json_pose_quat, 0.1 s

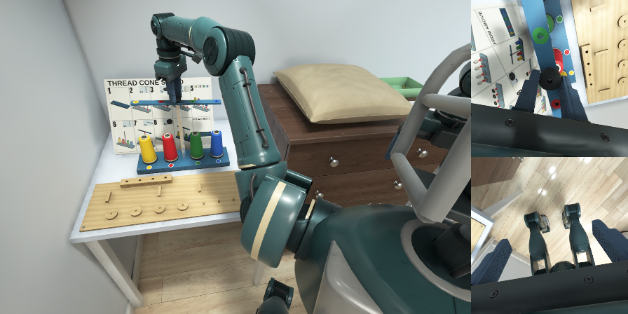R 352 -21 1063, 0 0 -100, 0 -100 0, 110. L 311 682 1051, 0 0 -100, -98 -19 0, 27. Base. Camera -216 168 1417, 66 35 -66, 50 -87 4
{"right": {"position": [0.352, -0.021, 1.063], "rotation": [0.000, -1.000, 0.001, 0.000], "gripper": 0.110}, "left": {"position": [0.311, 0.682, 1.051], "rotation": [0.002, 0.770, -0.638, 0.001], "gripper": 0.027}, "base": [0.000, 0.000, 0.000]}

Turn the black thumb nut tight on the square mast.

{"left": {"position": [0.311, 0.682, 1.052], "rotation": [0.002, 0.845, -0.536, 0.001], "gripper": 0.038}}
